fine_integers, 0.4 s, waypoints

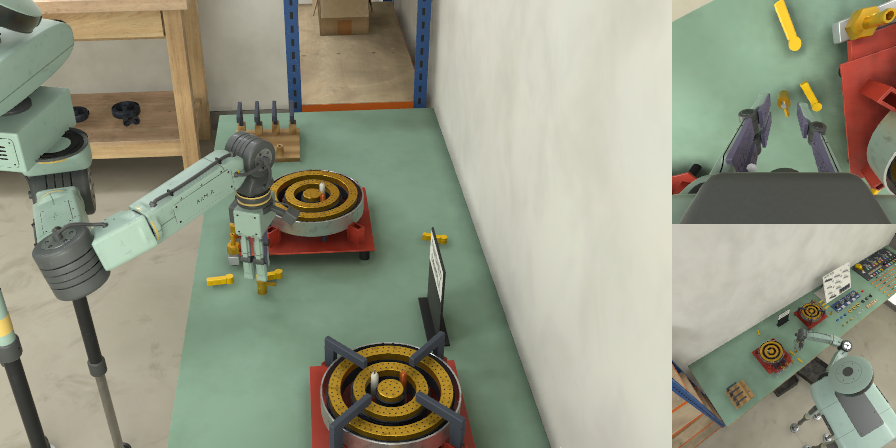R 623 -17 69, 1 0 -100, 9 100 0, 34. Base. Camera 1027 -1223 1005, -17 81 -56, 98 19 -1
62324,-1684,6858,1402,31327,2,3403,0,0,0

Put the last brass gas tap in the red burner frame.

62312,-1563,2793,1864,31394,72,3403,6,14,2
